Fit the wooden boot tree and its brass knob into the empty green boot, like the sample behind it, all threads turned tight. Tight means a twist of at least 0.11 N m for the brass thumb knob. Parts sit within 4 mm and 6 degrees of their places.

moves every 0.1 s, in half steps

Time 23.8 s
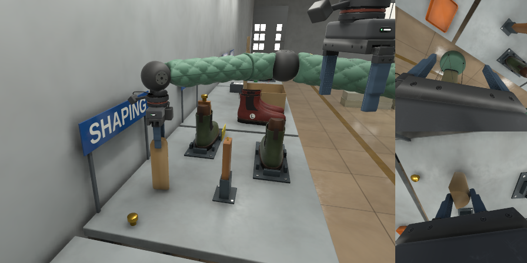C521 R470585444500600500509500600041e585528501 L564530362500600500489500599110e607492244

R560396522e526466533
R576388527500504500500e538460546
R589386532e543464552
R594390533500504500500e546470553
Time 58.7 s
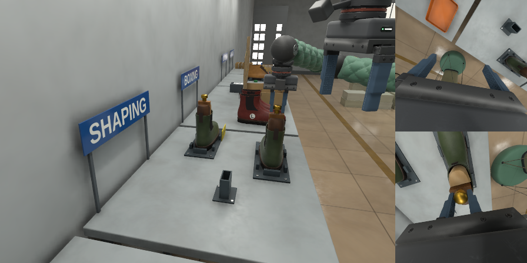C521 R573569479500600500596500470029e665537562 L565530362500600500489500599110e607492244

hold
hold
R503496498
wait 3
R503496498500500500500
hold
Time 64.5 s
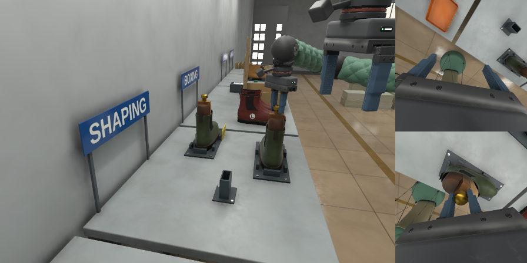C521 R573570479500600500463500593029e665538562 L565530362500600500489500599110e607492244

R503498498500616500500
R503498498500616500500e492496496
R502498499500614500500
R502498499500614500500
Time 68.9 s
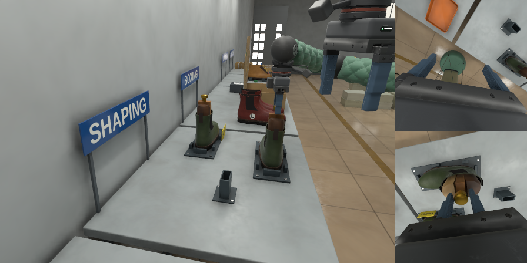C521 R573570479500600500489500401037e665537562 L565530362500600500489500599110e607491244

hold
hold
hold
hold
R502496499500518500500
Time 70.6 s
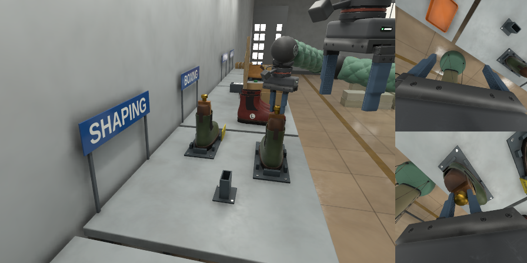C521 R573570479500600500431500573029e665538562 L565530362500600500489500599110e607491244

R502496499500614500500
R503496498500614500500
R503496498500618500500e492496496
R503496498500616500500
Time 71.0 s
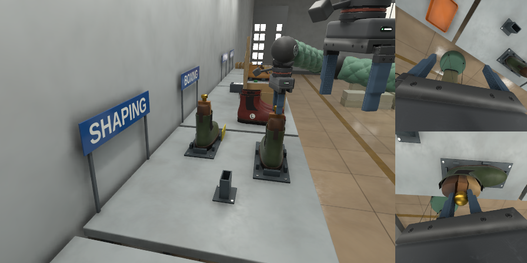C521 R573570479500600500506500600029e665538562 L565530362500600500489500599110e607491244

R502496499500616500500
R504496499500614500500
R502496499500614500500
R503496498500616500500
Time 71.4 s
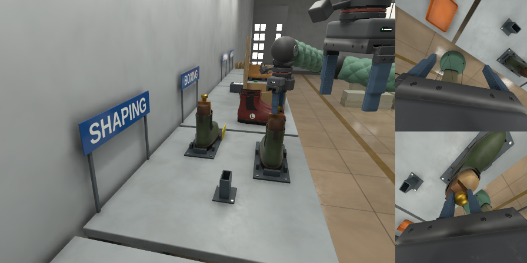C521 R573570479500600500577500564029e665538562 L565530362500600500489500599110e607491244

R503496498502614499500
R503496498500614500500e490496497 Le495506506
R502496499500618500500 Le490514510
R502496499500608500500
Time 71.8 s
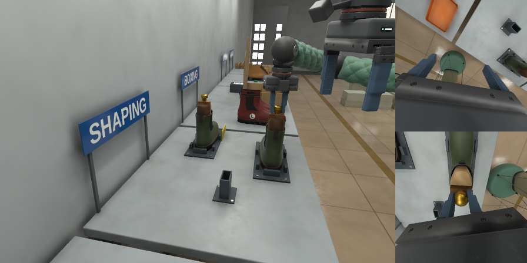C521 R573570479500600500599500489029e665537562 L565530362500600500489500599110e607491244

R502496499500568500500
hold
R503496498500504500500
hold
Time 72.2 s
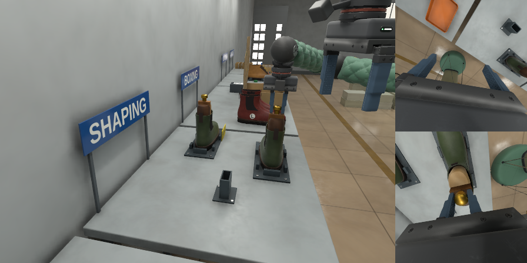C521 R573570479500600500595500470029e665537562 L565530362500600500489500599110e607492244

hold
R503496498500500500510
R503496498500500500508
hold
hold
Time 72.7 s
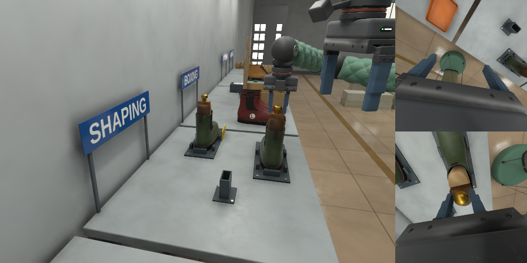C521 R573570479500600500595500470039e665537562 L565530362500600500489500599110e607492244

R502496499500494500500
R502496499500472500500
R502498499500446500500
R503498498500418500500
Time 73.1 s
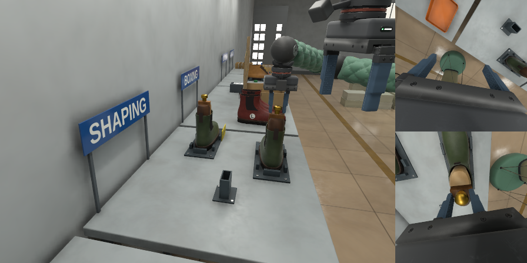C521 R573570479500600500599500488037e665538562 L565530362500600500489500599110e607492244

R503496498500396500500
R503496498500388500500
R502496499500388500500e495496496
R502496499500386500500
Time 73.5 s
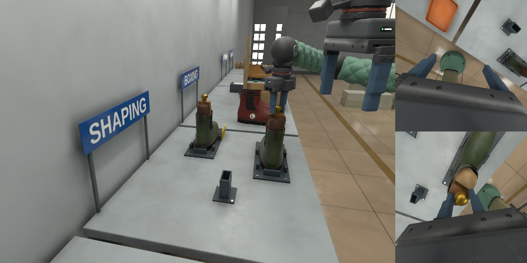C521 R573570479501600500580500560037e665538562 L565530362500600500489500599110e607492244

R502494499500386500500
R503498498500386500500
R503498498500384500500
R503496498500384500500
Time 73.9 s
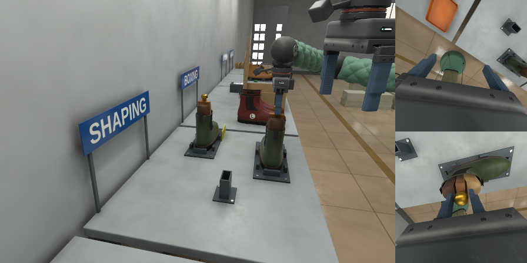C521 R573570479501600500512500599037e665538562 L565530362500600500489500599110e607492244

R502496499500384500500
R502496499500384500500
R502496499500384500500e495496496
R503496498500386500500
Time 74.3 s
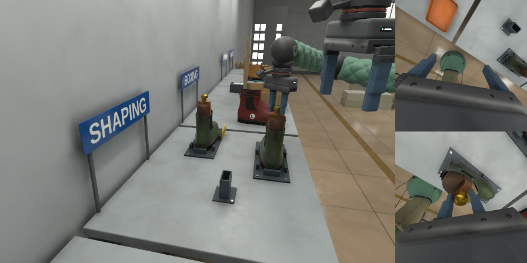C521 R573570479501600500436500577037e665538562 L565530362500600500489500599110e607492244

R503496498498384501500
R503498498500384500500
R502496499500384500500
R502496499500384500500
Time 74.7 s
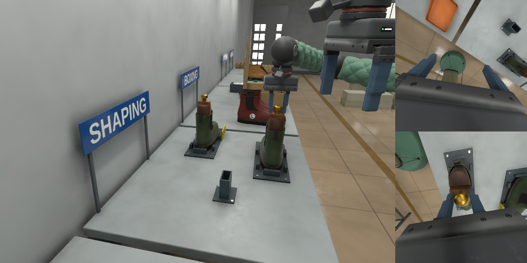C521 R573570479500600500400500506037e665538562 L565530362500600500489500599110e607492244

R503496498500386500500
R503496498500386500500
R503496498500386500500e493498498
R502496499498386501500
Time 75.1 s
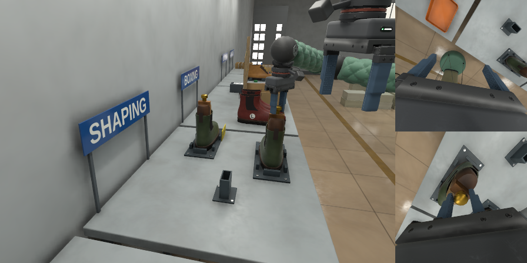C521 R573570479501600500427501432037e665538562 L565530362500600500489500599110e607492244

R502496499498384501500
R502498499500388500500
R503498498500388500500
R503496498500402500500
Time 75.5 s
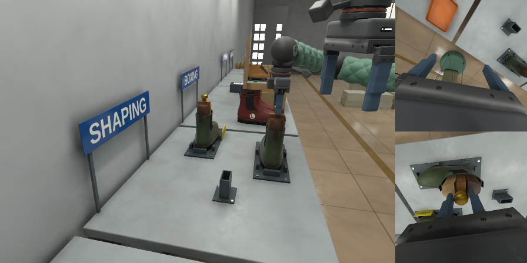C521 R573570479501600500498500400037e665538562 L565530362500600500489500599110e607491244

R503496498500424500480
R502496499501456502500
hold
R503496498500498500500
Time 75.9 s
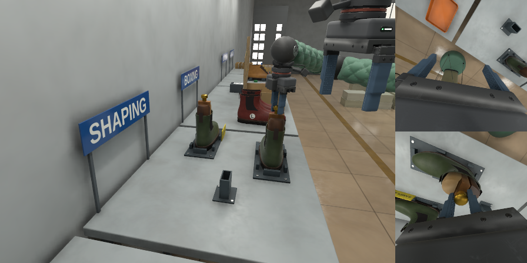C521 R573570479500600501534500406029e665538562 L565530362500600500489500599110e607491244

hold
hold
R502496499500524500500
R502496499500552500500
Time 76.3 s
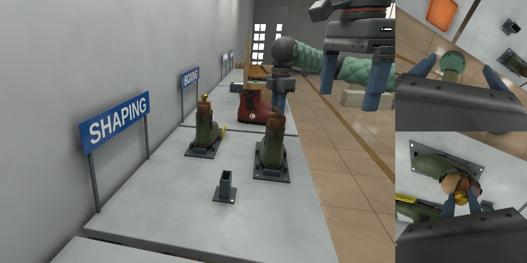C521 R573570479501600500524500403029e665538562 L565530362500600500489500599110e607491244

R502496499500584500500e494494499 Le495506506
R503496498501604502500
R503496498501622502500
R502496499500622500500
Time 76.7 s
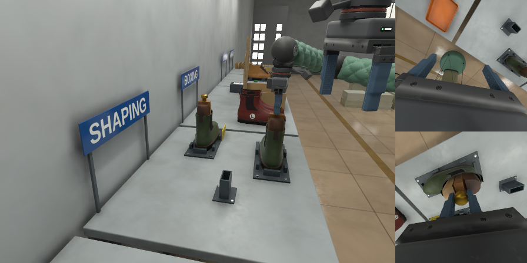C521 R573570479500600500453500412029e665537562 L565530362500600500489500599110e607491244

R502496499500620500500
R503496498500618500500
R503496498501618502500
R503496498501620502500
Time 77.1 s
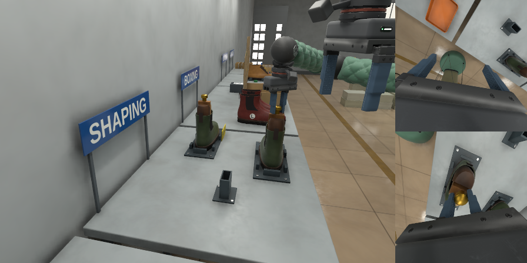C521 R573570479500600500403500476029e665538562 L565530362500600500489500599110e607491244

R503496498500618500500
R502496499500616500500e492496496
R502496499500620500500
R502496499500620500500
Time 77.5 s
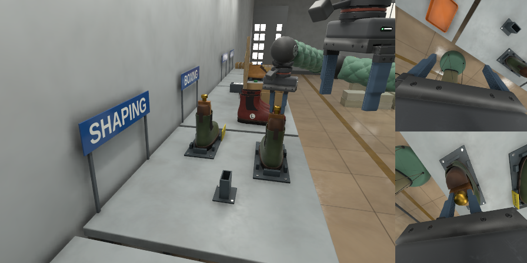C521 R573570479500600500417500556029e665537562 L565530362500600500489500599110e607491244

R503496498500620500500
R503496498500618500500
R503496498500616500500
R503496498500618500500
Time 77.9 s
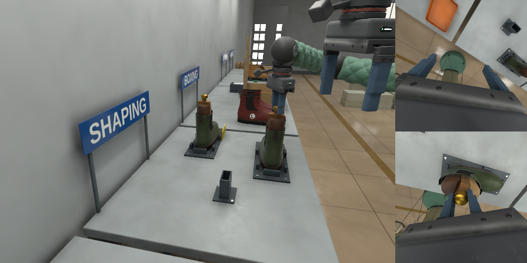C521 R573570479500600500485500599029e665538562 L565530362500600500489500599110e607491244

R503496498500616500500e490496497 Le493506511
R502496499500620500500
R502496499500620500500
R502498499502622499500
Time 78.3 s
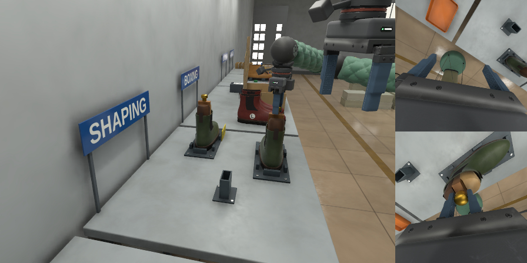C521 R573570479500600500564500577029e665537562 L565530362500600500489500599110e607491244

R503496498502616499500
R504496499500608500500
R504496499500596500500
R503496500502582499500
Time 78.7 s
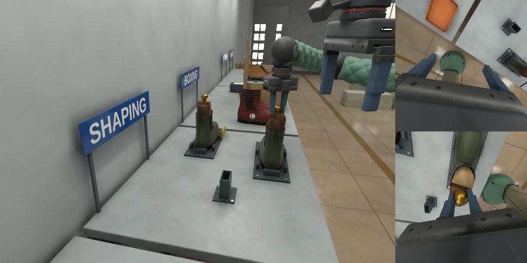C521 R573570479500600500599500514029e665538562 L565530362500600500489500599110e607491244

R502496499502568499500
R502496499502552499500
R504496499500542500500e493494498 Le493506508
R504496499500532500500
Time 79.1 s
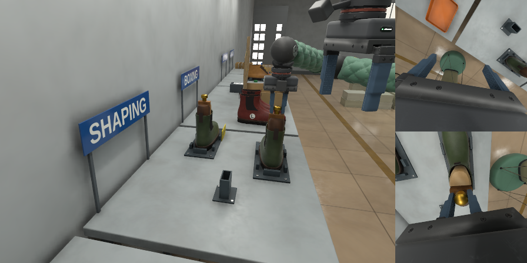C521 R573570479500600500598500479029e665538562 L565530362500600500489500599110e607491244

R504496499500522500500
R502496499500514500500
R502496499500508500500
R502496499500506500500
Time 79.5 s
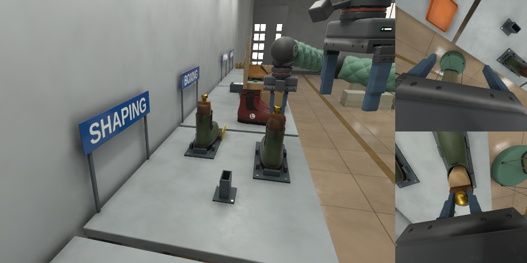C521 R573570479500600500596499471029e665537562 L565530362500600500489500599110e607491244

hold
hold
R503496498501508502500
R503496498501518502500
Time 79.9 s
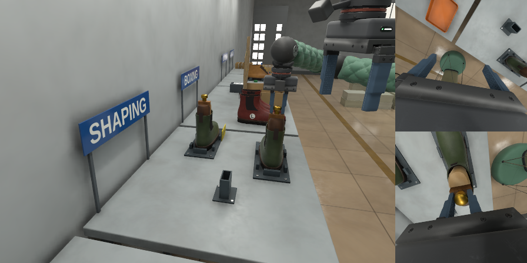C521 R573570479500600500594500467029e665537562 L565530362500600500489500599110e607491244

R502496499500528500500
R502496499500534500500
R502496499500530500500
R503498498500520500500
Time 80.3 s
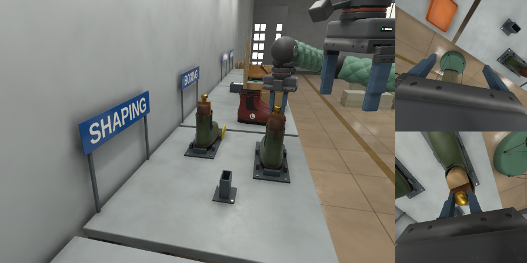C521 R573570479500600500587500450029e665537562 L565530362500600500489500599110e607491244

hold
hold
R502498499500498500500
R502498499500492500500
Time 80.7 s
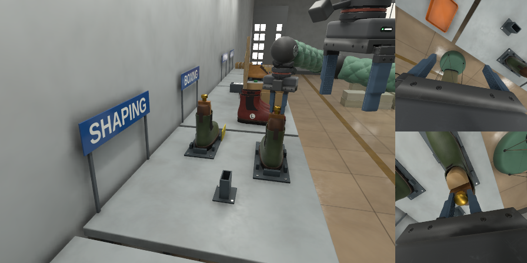C521 R573570479500600500586500449029e665537562 L565530362500600500489500599110e607491244

R502498499500482500500
R503498498500474500500
R503498498500478500500
R503498498500486500500
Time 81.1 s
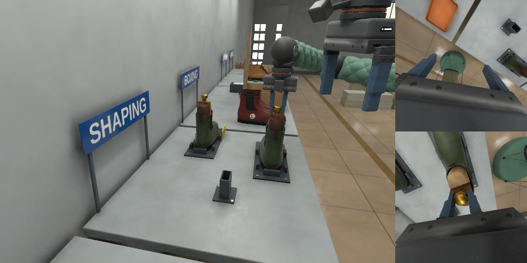C521 R573570479500600500593500462029e665537562 L565530362500600500489500599110e607491244

hold
hold
R503498498500500500517
hold
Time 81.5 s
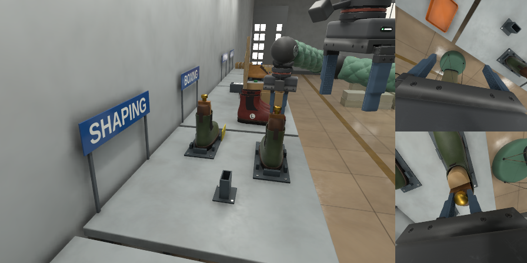C521 R573570479500600500593500463039e665537562 L565530362500600500489500599110e607491244

hold
R502496499
R502494499
R502488499
R503476498
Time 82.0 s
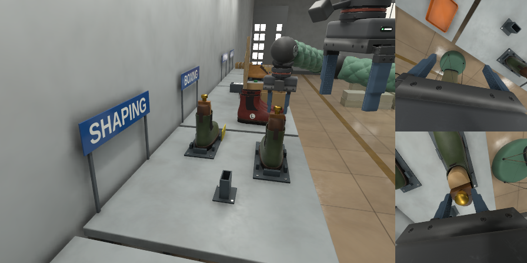C521 R573570479500600500593500463046e665537562 L565530362500600500489500599110e607491244

R503452498
R503426498
R502408496
R502404496
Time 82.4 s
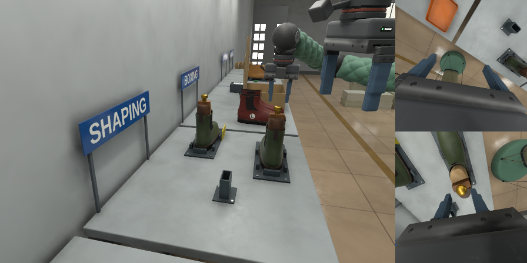C521 R573557479500600500593500463046e662535561 L565530362500600500489500599110e607491244

R502414499e471478489
R502434499
R502456499
R503476498
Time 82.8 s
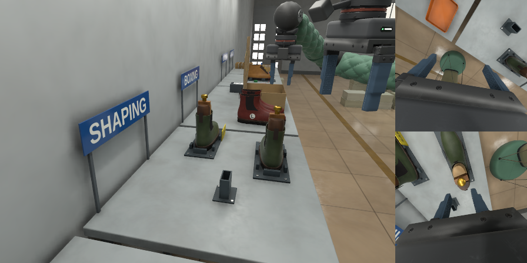C521 R573544479500600500593500463046e659532560 L565530362500600500489500599110e607491244

hold
hold
hold
hold
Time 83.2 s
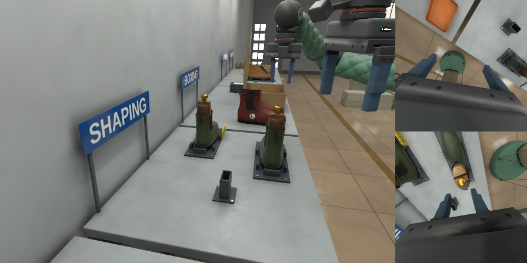C521 R573543479500600500593500463046e659532560 L565530362500600500489500599110e607491244

hold
hold
hold
hold
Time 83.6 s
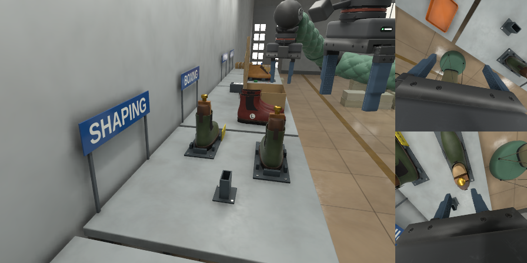C521 R573543479500600500593500463046e659532560 L565530362500600500489500599110e607491244

hold
hold
hold
hold
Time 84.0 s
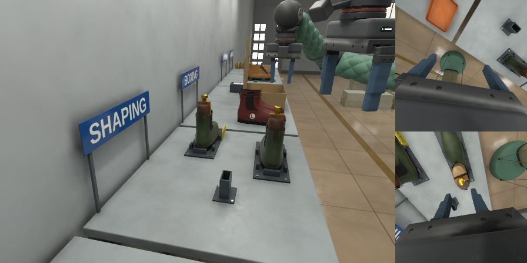C521 R573543479500600500593500463046e659532560 L565530362500600500489500599110e607491244

done
